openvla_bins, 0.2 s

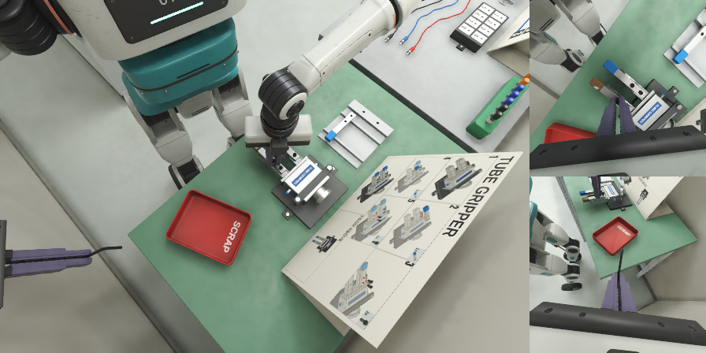R -342 153 532, 53 15 83, 25 91 -32, 4. L 22 -42 697, -2 34 94, 100 -4 4, 8. Base. Camera 703, 3 -34 -94

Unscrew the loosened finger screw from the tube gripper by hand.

128 128 128 128 128 128 0 128 128 128 130 100 51 0 128 128 128
